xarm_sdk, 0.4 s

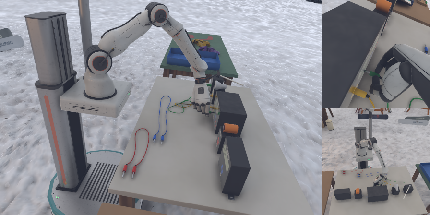R 662 197 33, 30 14 -94, -3 -99 -16, 0, tips 25 52 154, 26 81 155, 9 64 89, -15 61 79, -31 60 72. Base. Camera 459 -956 716, -6 86 -51, 99 12 8
arm.set_servo_cartesian([661.6, 196.6, 32.8, -170.4, -16.9, -4.4])
arm.set_gripper_position(0)
arm.move_thumb(24.5, 51.8, 153.8)
arm.move_index(26.3, 80.7, 155.4)
arm.move_middle(9.1, 64.0, 89.2)
arm.move_ring(-14.6, 61.1, 79.0)
arm.move_little(-31.2, 59.5, 72.2)
base.move(0.0, 0.0, 0.0)

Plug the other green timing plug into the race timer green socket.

arm.set_servo_cartesian([664.6, 196.5, 32.4, -170.4, -16.9, -4.4])
arm.set_gripper_position(2)
arm.move_thumb(26.7, 62.5, 149.2)
arm.move_index(27.7, 71.1, 151.0)
arm.move_middle(9.2, 64.0, 89.3)
arm.move_ring(-15.0, 61.6, 78.4)
arm.move_little(-30.5, 59.4, 72.2)
base.move(0.0, -0.1, 0.0)
